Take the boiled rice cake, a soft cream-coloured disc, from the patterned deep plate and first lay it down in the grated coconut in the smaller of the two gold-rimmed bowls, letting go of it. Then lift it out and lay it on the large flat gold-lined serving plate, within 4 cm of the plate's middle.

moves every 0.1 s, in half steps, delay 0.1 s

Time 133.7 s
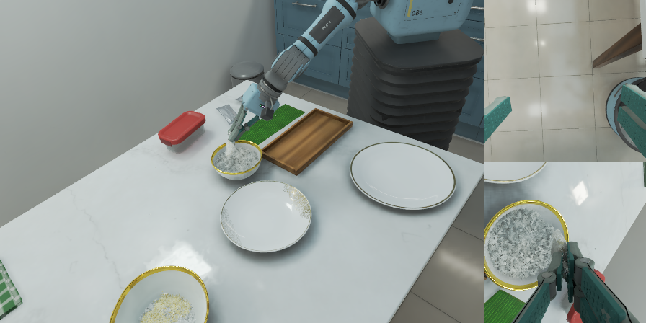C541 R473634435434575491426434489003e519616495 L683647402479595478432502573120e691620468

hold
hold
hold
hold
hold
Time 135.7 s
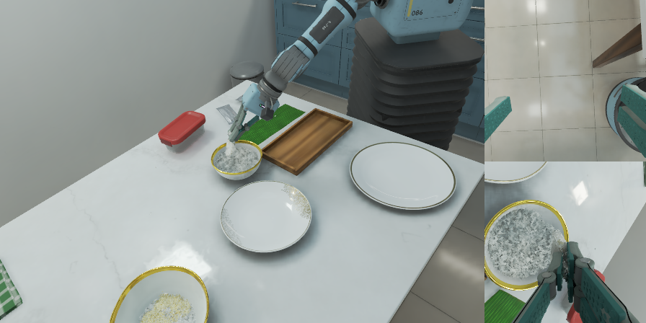C541 R473634435434575491426434489003e519616495 L683647402479595478432502573120e691620468

hold
hold
hold
hold
hold
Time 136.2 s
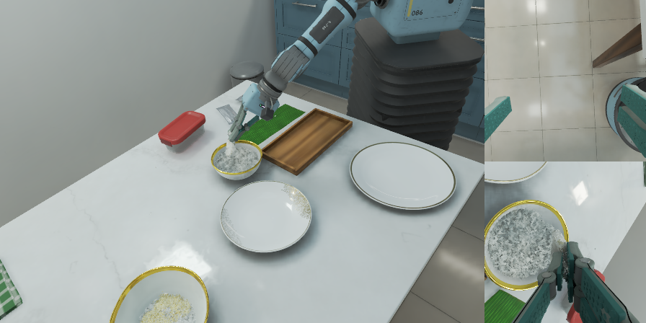C541 R473634435434575491426434489003e519616495 L683647402479595478432502573120e691620468

hold
hold
hold
hold
hold
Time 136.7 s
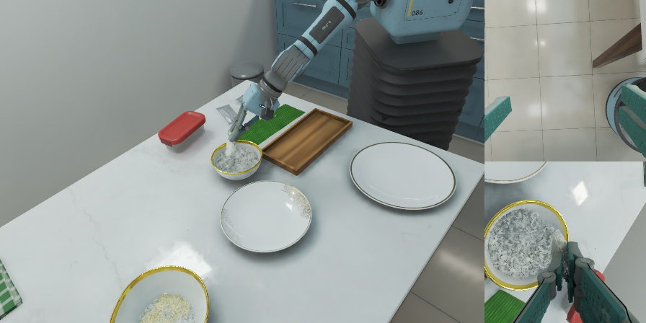C541 R473634435434575491426434489003e519616495 L683647402479595478432502573120e691620468

hold
hold
hold
hold
hold
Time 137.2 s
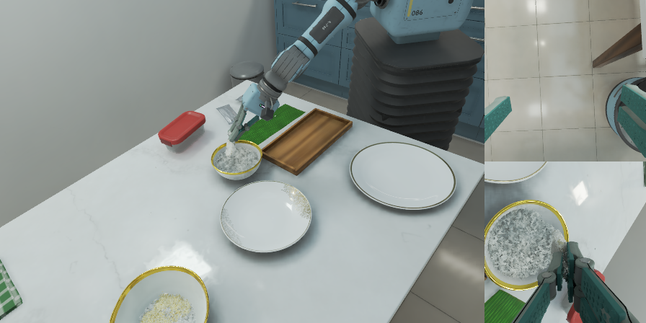C541 R473634435434575491426434489003e519616495 L683647402479595478432502573120e691620468

hold
hold
hold
hold
hold
hold
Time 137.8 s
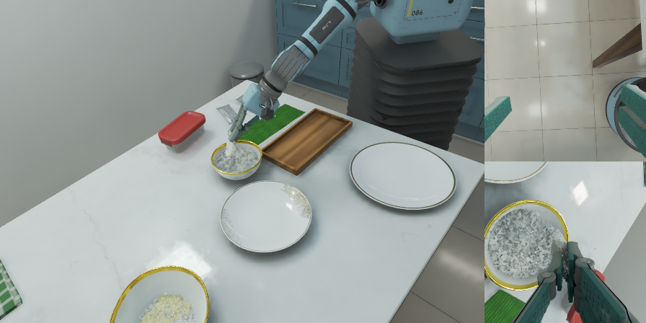C541 R473634435434575491426434489003e519616495 L683647402479595478432502573120e691620468

hold
hold
hold
hold
hold
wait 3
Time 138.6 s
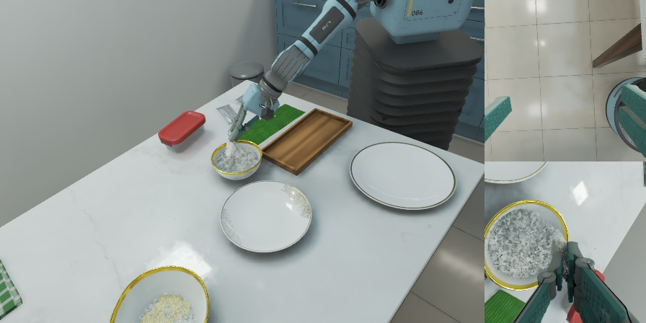C541 R473634435434575491426434489003e519616495 L683647402479595478432502573120e691620468

hold
hold
hold
hold
hold
hold
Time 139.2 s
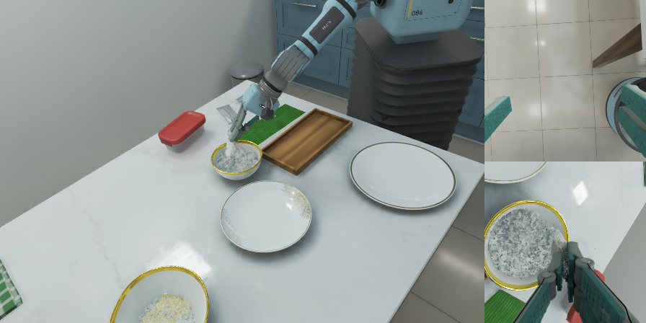C541 R473634435434575491426434489003e519616495 L683647402479595478432502573120e691620468

hold
hold
hold
hold
hold
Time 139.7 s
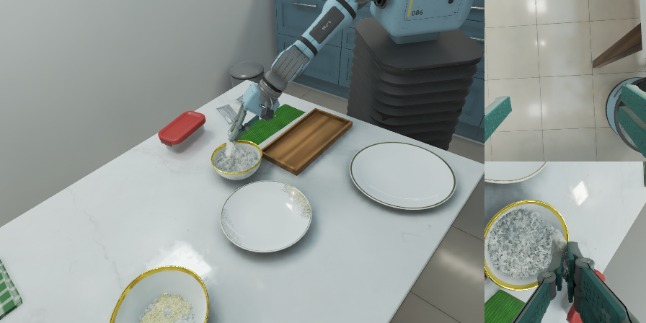C541 R473634435434575491426434489003e519616495 L683647402479595478432502573120e691620468

hold
hold
hold
hold
hold
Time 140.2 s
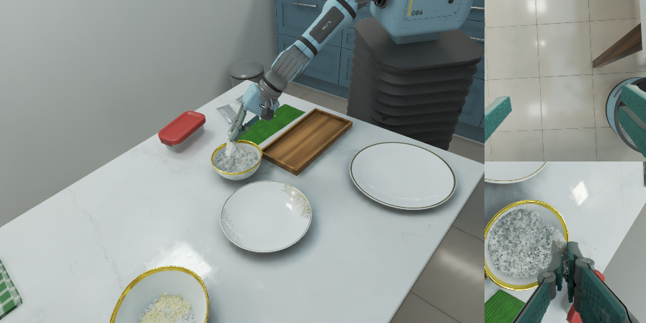C541 R473634435434575491426434489003e519616495 L683647402479595478432502573120e691620468

hold
hold
hold
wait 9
R506498499500496500500
R513496499500492500500
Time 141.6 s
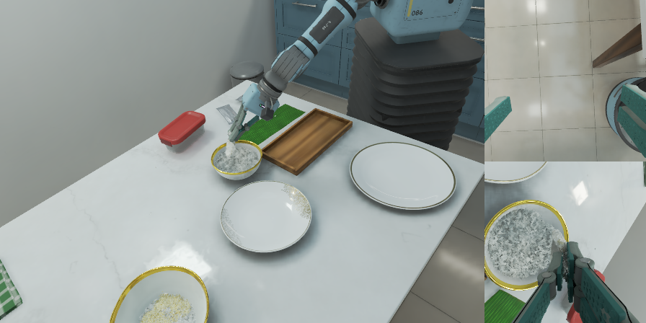C541 R473634435434575491426434489003e519616495 L683647402479595478432502573120e691620468

R519494498500490500500
R524494496500486500500
R531492495500482500500
R537490495500478500500
R541490493500478500500
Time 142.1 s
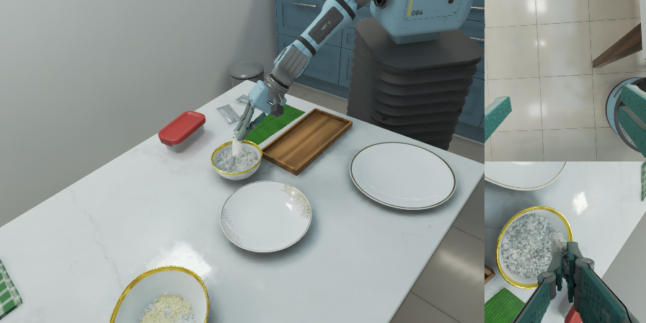C541 R479633434436575483428433481003e518616498 L683647402479595478432502573120e691620468

R543492494500478500500
R543494494500478500500
R541496493500478500500
R540496491502476499500
R540498491502474499500
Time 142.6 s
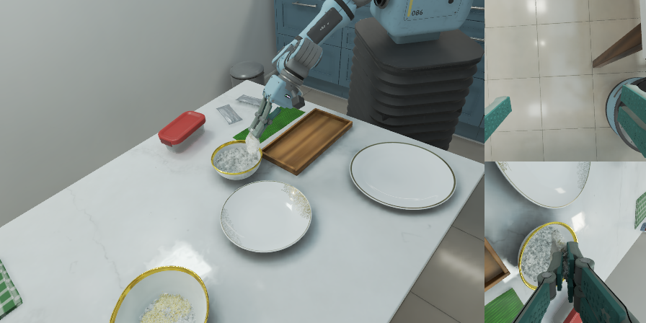C541 R490631433439574470434432467003e517617502 L683647402479595478432502573120e691620468

R544500491499472498500
R554500489499468498500
R561500489500464500500
R564502487500462500500
R567502488499462498500
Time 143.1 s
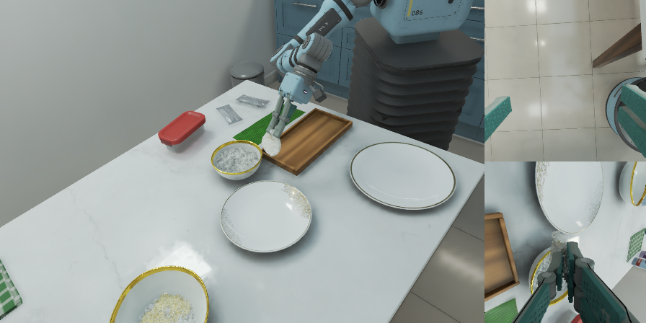C541 R503631430450573455447432450003e516618506 L683647402479595478432502573120e691620468

R564502487499462498500
R566504486500460500500
R566506486500460500500
R566506486499462498500
R566506486499462498500
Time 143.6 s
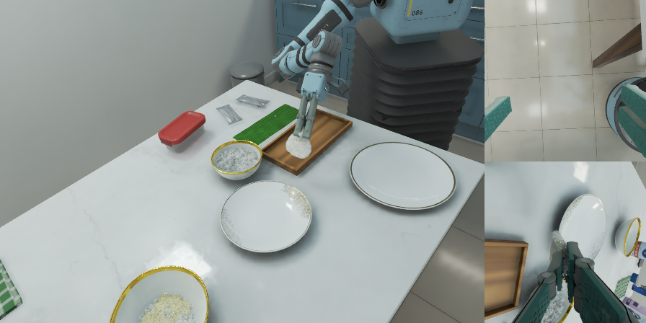C541 R521632426468573440468432435003e517621508 L683647402479595478432502573120e691620468

R568508485499460498500
R566508486497460499500
R566508486497460499500
R564508487499462498500
R566510486499462498500
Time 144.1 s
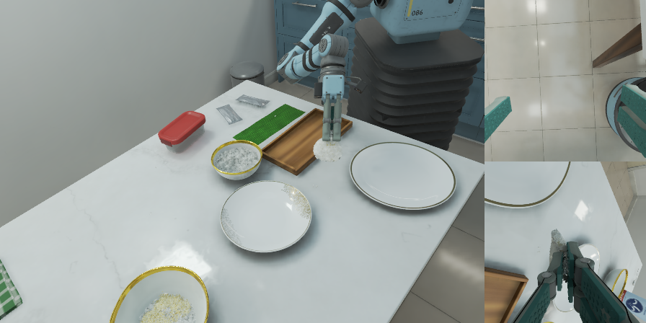C541 R538634423491572432492431428003e522626507 L683647402479595478432502573120e691620468

R566512486499462498500
R563510485499462498500
R563512485499462498500
R563514485497462499500
R562514486497464499500
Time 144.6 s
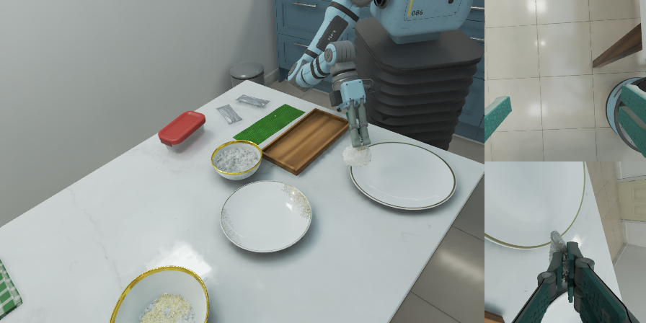C541 R555637419515572432517431430003e530632503 L683647402479595478432502573120e691620468

R558512488499466498500
R552510488499470498500
R543510490499474498500
R534510494500478500500
R529508496500482500500
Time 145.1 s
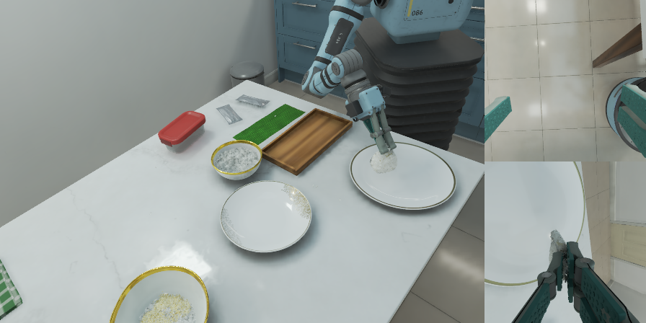C541 R570641415534572439535430438003e540636497 L683647402479595478432502573120e691620468

R526506495497488499500
R528510494497492499500
R530512493500494500500
R532514493500494500500
R532514493500494500500
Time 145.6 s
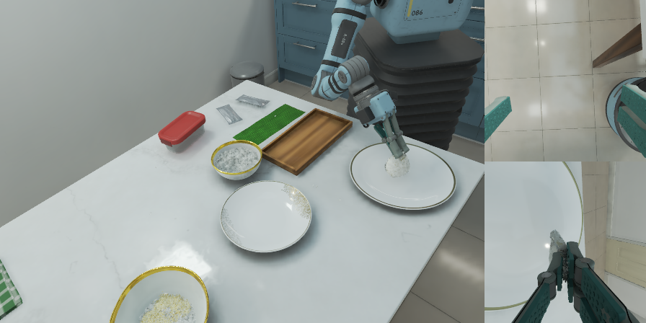C541 R577644414541571443542430443003e548639494 L683647402479595478432502573120e691620468

R531514495500496500500
R529514496500496500500
R519516498
R509518500500498500500
R500520504
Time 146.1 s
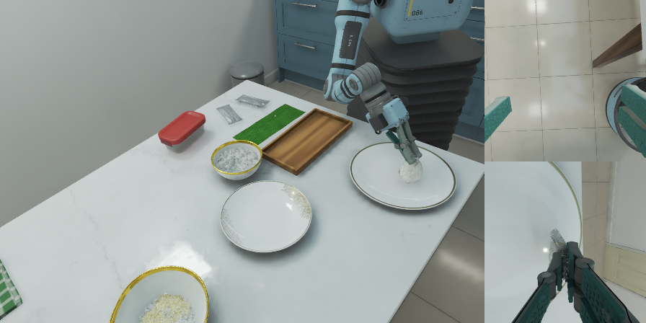C541 R585648412543571445545430445003e557641493 L683647402479595478432502573120e691620468

R492518508
R490516511
R490514513
R490514513
R489514514
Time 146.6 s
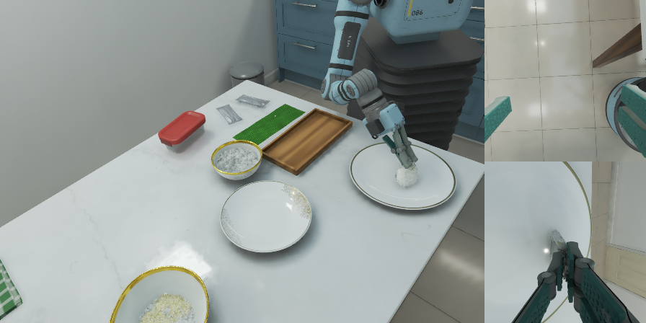C541 R584653414543571445545430445003e555643497 L683647402479595478432502573120e691620468

R489516514
R490516513
R490516513
R490514513
R490514511
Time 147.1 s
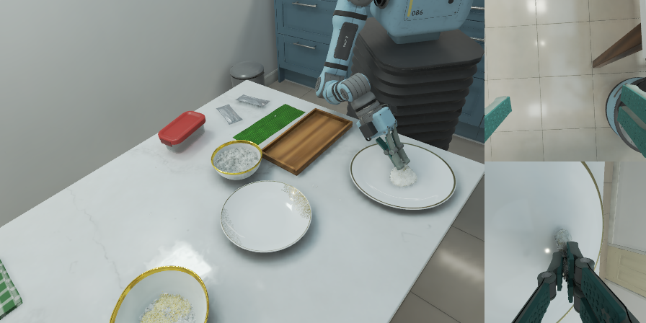C541 R581657418543571445545430445003e551644503 L683647402479595478432502573120e692620468

R491514508
R493516510
R495514509
R494514507
R494512507
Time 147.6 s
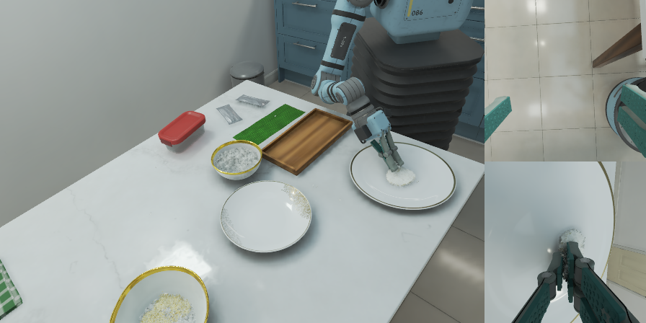C541 R579661420543571445545430445003e549644507 L683647402479595478432502573120e692620468

R496506506
hold
R500500500
hold
R500500500
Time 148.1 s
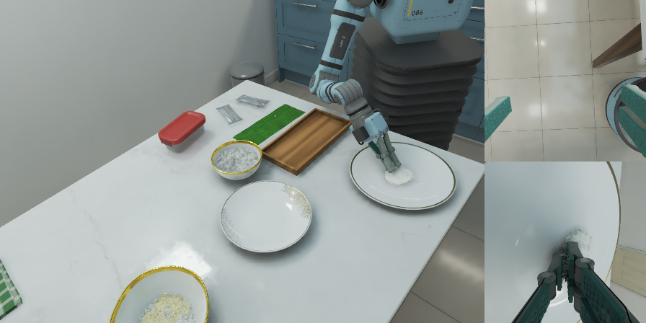C541 R578663421543571445545430445003e548644508 L683647402479595478432502573120e691620468

hold
hold
hold
hold
hold
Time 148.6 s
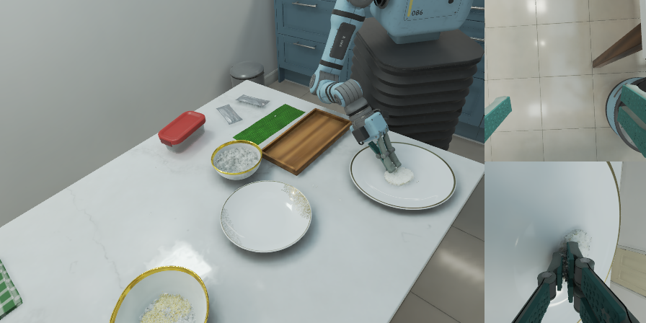C541 R578663421543571445545430445003e548644508 L683647402479595478432502573120e691620468

hold
hold
hold
hold
hold
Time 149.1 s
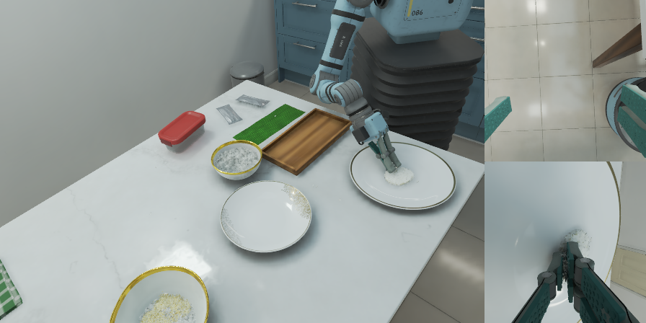C541 R578663421543571445545430445003e548644508 L683647402479595478432502573120e691620468

hold
hold
hold
hold
hold
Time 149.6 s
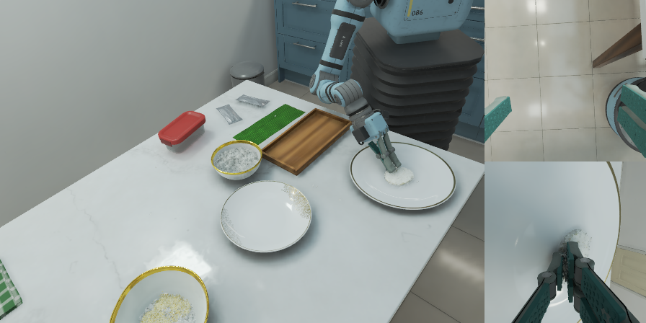C541 R578663421543571445545430445003e548644508 L683647402479595478432502573120e691620468

hold
hold
hold
hold
hold
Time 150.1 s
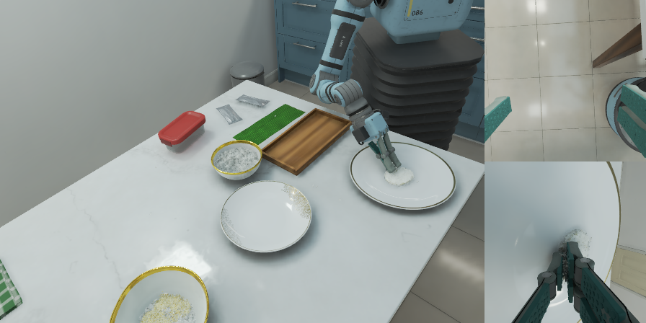C541 R578663421543571445545430445003e548644508 L683647402479595478432502573120e691620468

hold
hold
hold
hold
hold
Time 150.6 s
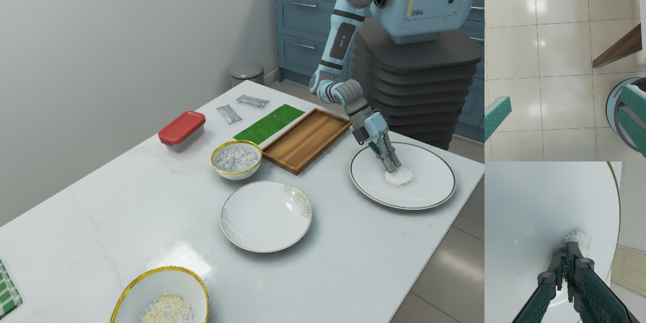C541 R578663421543571445545430445003e548644508 L683647402479595478432502573120e691620468

hold
hold
hold
hold
hold
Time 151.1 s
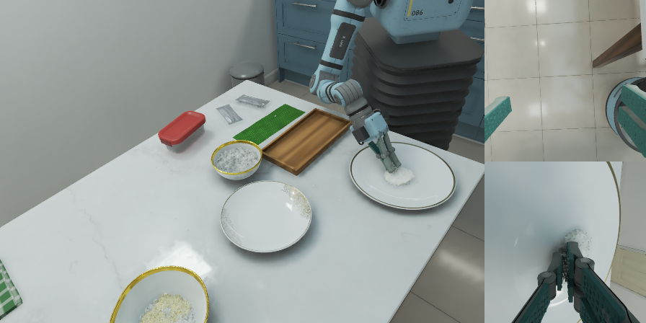C541 R578663421543571445545430445003e548644508 L683647402479595478432502573120e691620468

hold
hold
hold
hold
hold
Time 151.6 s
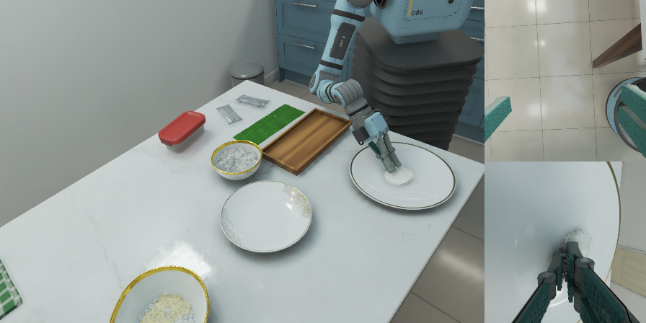C541 R578663421543571445545430445003e548644508 L683647402479595478432502573120e691620468

hold
hold
hold
hold
hold
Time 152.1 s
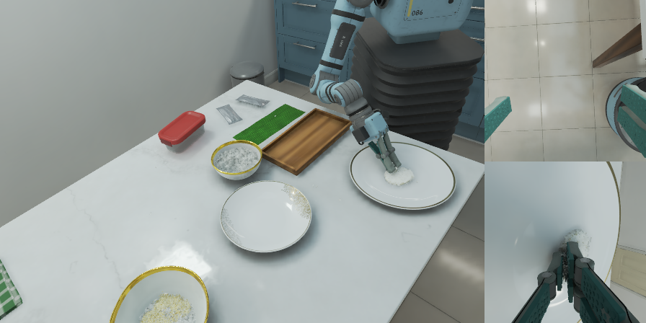C541 R578663421543571445545430445003e548644508 L683647402479595478432502573120e691620468

hold
hold
hold
R500496500500500500518
R500490500
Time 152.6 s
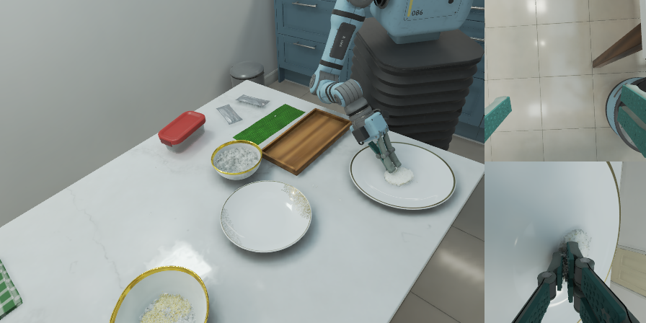C541 R578663421543571445545430445003e548644508 L683647402479595478432502573120e691620468

R500488500
R499490503
R499492503
R497496503
R491496510
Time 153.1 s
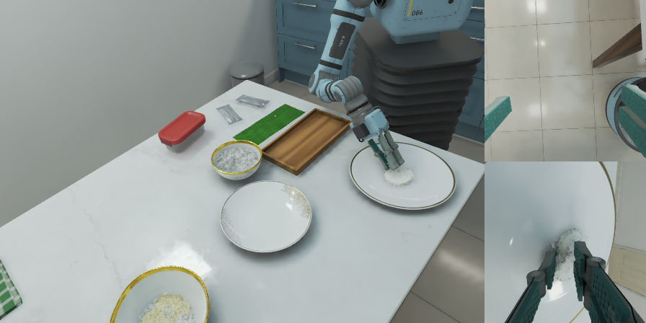C541 R578661421543571445545430445021e547644508 L683647402479595478432502573120e691620468

R487494515
R486490517
R488486518499502498500
R491476515499504498500
R495468513499504498500
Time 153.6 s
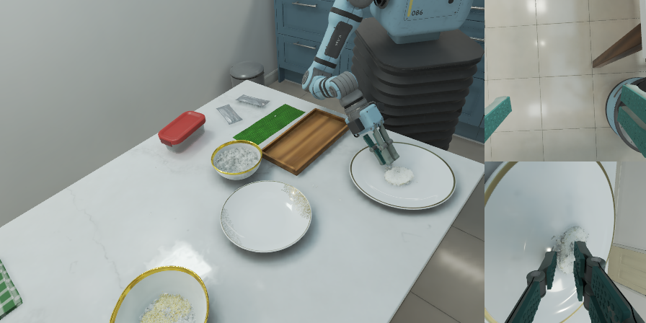C541 R575658425543571444544429445021e541642511 L683647402479595478432502573120e692620468

R496464511499506498500
R497466508497506499500
R500480504
R501494502
hold
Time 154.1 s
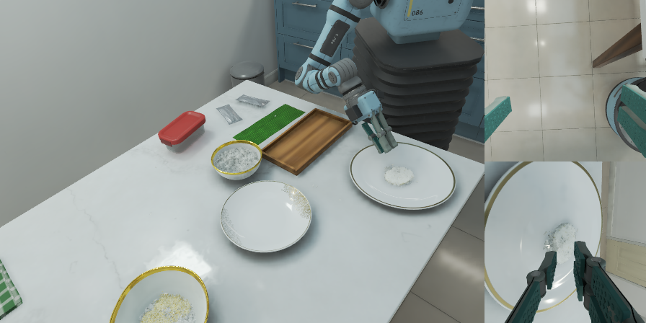C541 R574650428541570441541428444021e536639512 L683647402479595478432502573120e692620468

hold
R481494497500508500500
R460486494497518499500
R440482492495526498500
R423480490493532499500
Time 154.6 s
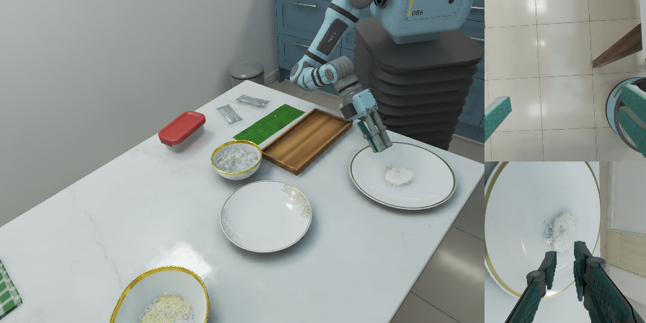C541 R568648427536569437536427441021e532637513 L683647402479595478432502573120e692620468

R415480490493534499500
R410484489491536500500
R417492491492536501500
R427498493494536501500
R425502494491538500500
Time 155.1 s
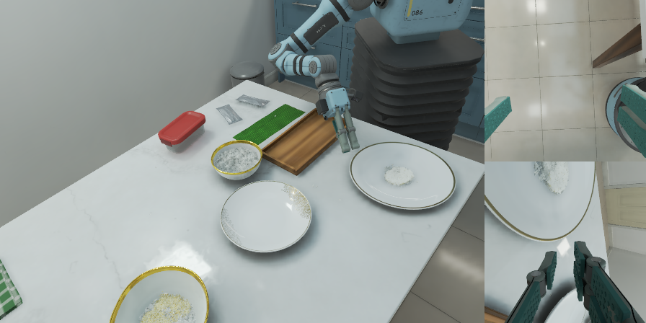C541 R546644424515564425515423438021e515622521 L683647402479595478432502573120e692620468

R421506493491538500500
R419508494494538501500
R417508495494538501500
R421508495492538501500
R428510495492536501500
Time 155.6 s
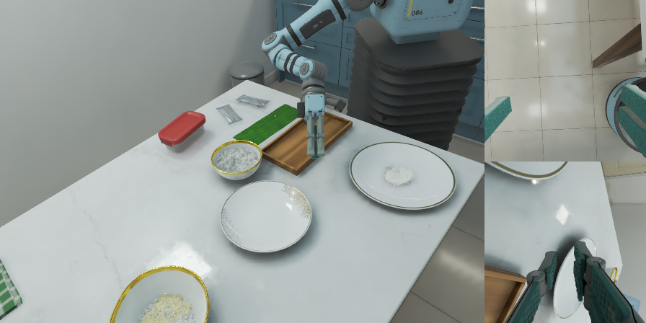C541 R525646423489559420494419441021e510614525 L683647402479595478432502573120e692620468

R437514495494530501500
R447518495496524500500
R453528492498518501500
R454536490498512501500
R459536487498508501500
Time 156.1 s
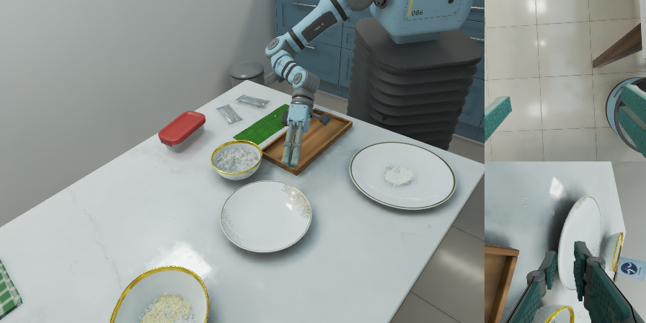C541 R509651421472555422481417448021e513619525 L683647402479595478432502573120e692620468

R467534490498508501500
R482520495
hold
R501502502
hold
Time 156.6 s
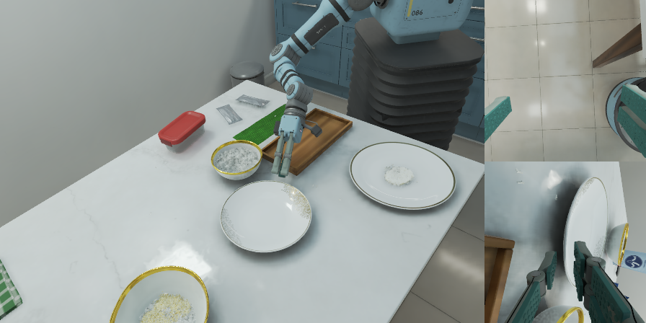C541 R503656419469554422479416450021e516623523 L683647402479595478432502573120e691620468

R500502500
R496508491
R493512484
R491514480
R493516479
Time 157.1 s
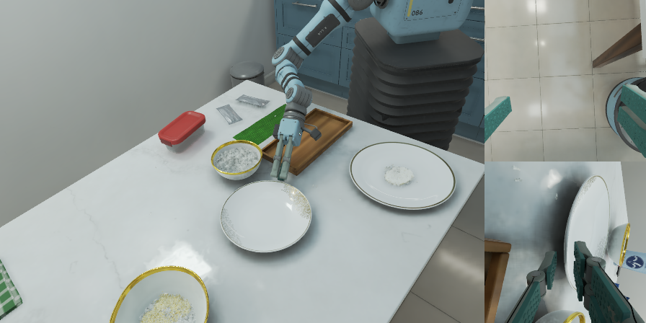C541 R502658416469555422479416449021e518625522 L683647402479595478432502573120e691620468

R493514479
R493512484
R496506491
hold
hold
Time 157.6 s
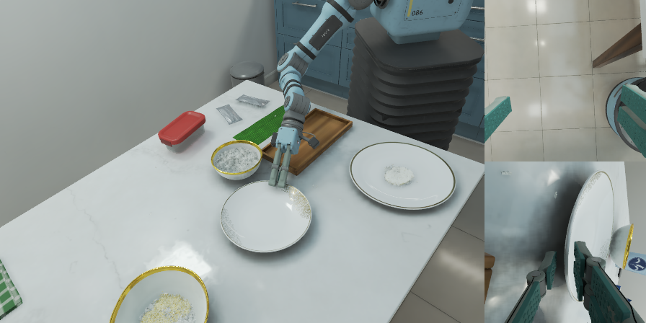C541 R500661412468555422479416449021e522629517 L683647402479595478432502573120e691620468

R500500500500500500479
R500500500
hold
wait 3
R500500500
R497500493
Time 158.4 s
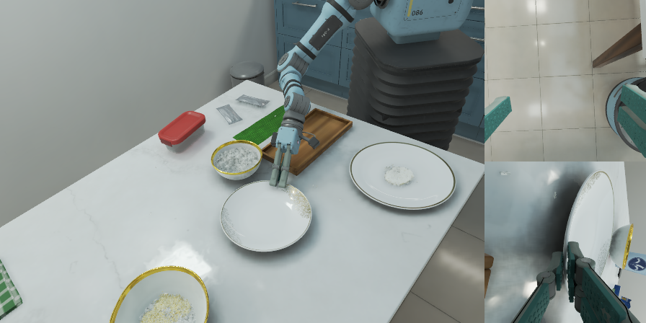C541 R500661412468555422479416449005e522629517 L683647402479595478432502573120e692620468

R492500482
R486502469
R484502459498502501500
R483502455
R481502452
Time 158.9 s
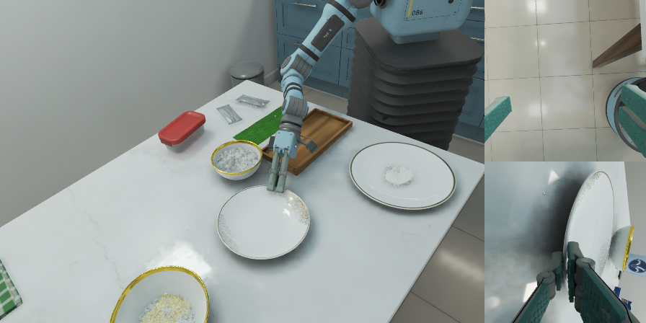C541 R498661406469555423479417449005e524630510 L683647402479595477432502573120e691620468

R479502452
R479500452
R481500456
R483500462
R488500473
